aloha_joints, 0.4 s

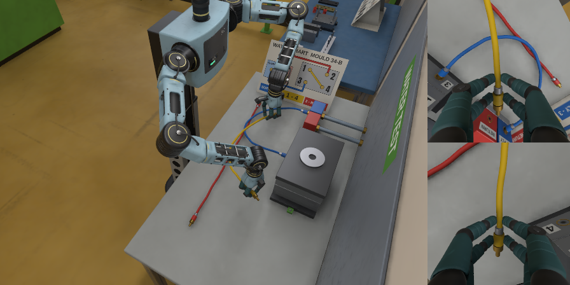R joints 63 62 -92 97 75 -67 -26, 436 -311 930, -2 1 -100, 44 90 0, 5, tips 19 -9 132, 19 12 131, -19 14 130, -19 -15 130. L joints 91 29 -119 113 80 -63 43, 363 74 983, -2 -1 -100, -72 69 1, 5, tips 19 9 132, 19 -11 131, -19 -15 131, -19 13 130. Torso joints 864. Base. Camera 611 -926 1981, -31 56 -77, 88 47 -1
[1.585, 0.500, -2.070, 1.977, 1.394, -1.107, 0.750, 0.04, 0.019, 0.009, 0.132, 0.019, -0.011, 0.131, -0.019, -0.015, 0.131, -0.019, 0.013, 0.130, 1.106, 1.078, -1.614, 1.690, 1.302, -1.163, -0.446, 0.05, 0.019, -0.009, 0.132, 0.019, 0.012, 0.131, -0.019, 0.014, 0.130, -0.019, -0.015, 0.130, 0.864, 0.000, 0.000, 0.000]

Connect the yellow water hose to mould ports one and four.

[1.609, 0.369, -2.030, 1.843, 1.506, -1.126, 0.345, 0.00, 0.019, -0.025, 0.107, 0.019, 0.034, 0.093, -0.019, 0.028, 0.097, -0.019, -0.030, 0.096, 1.117, 1.001, -1.634, 1.779, 1.243, -1.210, -0.513, 0.00, 0.019, 0.025, 0.107, 0.019, -0.033, 0.093, -0.019, -0.029, 0.096, -0.019, 0.028, 0.097, 0.864, 0.000, 0.000, 0.000]
